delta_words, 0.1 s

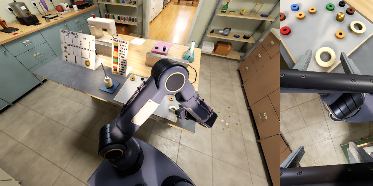R 347 303 -66, 0 100 0, -82 0 57, 110. L 236 596 348, -30 70 64, 90 0 43, 69. Camera 653, 0 78 62, 100 0 0

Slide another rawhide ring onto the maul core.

R right 0 tipaway 0 L left 6 down 19 away 9 tipaway 0 close 5
